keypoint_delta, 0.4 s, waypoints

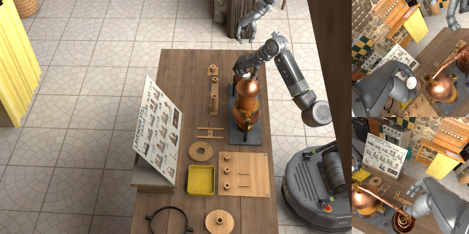R 252 1221 1524, -1 95 -32, -100 1 6, 27, tips 15 25 125, 24 68 125, 6 67 125, -10 41 66, -21 39 60. L 229 1226 1301, -1 100 1, 94 2 -34, 32, tips 15 -22 124, 24 -69 125, 7 -69 125, -10 -43 56, -22 -42 51. Base. Camera 1636, -4 75 66, 100 5 0

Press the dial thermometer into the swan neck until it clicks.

R500499500496501500505500500t500499500i500500500m500500500r500500500l500500499 L521455541486499504514500494t504472491i498514496m499514495r500500500l500500500 B500500500
